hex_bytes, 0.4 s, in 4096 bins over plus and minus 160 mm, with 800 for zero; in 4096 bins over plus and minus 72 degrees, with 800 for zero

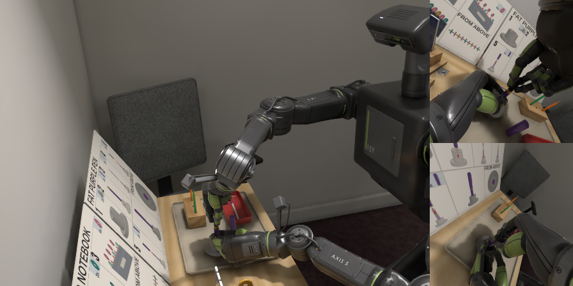R -43 617 924, -1 100 -1, -38 0 92, 3, tips 15 36 124, 23 52 125, 6 55 125, -10 40 58, -21 40 53. L -37 667 922, -52 27 81, 84 0 54, 0, tips 15 -39 123, 16 -60 124, 7 -45 63, -10 -43 56, -22 -42 51. Base. Camera 723, -3 41 91, 100 7 0

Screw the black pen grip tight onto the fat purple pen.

8038047FE7FF7FD73AF387EB73D83980F86D82380B88C83580280180C800800800800800800800800800FFF800800800800800800800800800800800800800800800800800800
